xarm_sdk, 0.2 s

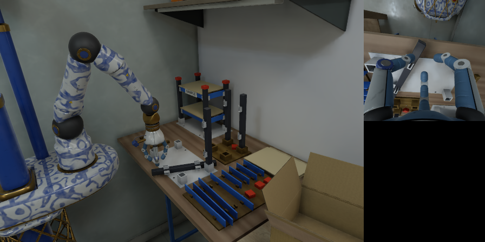R 359 -122 57, 0 1 -100, 39 92 1, 45, tips 0 -31 147, 27 15 147, -27 15 146. Base. Camera -27 -1020 649, 47 79 -40, 84 -53 -7
arm.set_servo_cartesian([358.6, -122.0, 57.5, 179.5, 0.0, 156.9])
arm.set_gripper_position(270)
arm.move_thumb(0.0, -30.6, 146.5)
arm.move_index(26.5, 15.2, 146.5)
arm.move_middle(-26.6, 15.2, 146.4)
base.move(0.0, 0.0, 0.0)

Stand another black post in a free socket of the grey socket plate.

arm.set_servo_cartesian([353.6, -129.5, 46.3, 180.0, -0.1, 156.9])
arm.move_index(26.5, 15.6, 146.5)
arm.move_middle(-25.8, 14.8, 146.3)
